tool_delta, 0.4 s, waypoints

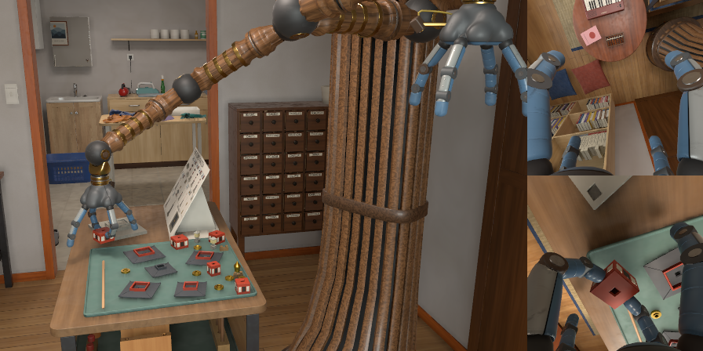R -538 644 1666, -1 100 0, 68 0 -73, 46, tips 0 -34 164, 116 0 176, 0 32 163, -116 0 177. L 392 115 1005, 0 100 0, -72 0 70, 195, tips 0 110 179, 110 0 179, 0 -110 179, -110 0 179. Base. Camera 721, 0 25 97, 100 -1 0

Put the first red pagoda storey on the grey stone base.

R594387501498501510485t500510494i500500500m500486493r500500500 L499500500 B500500500
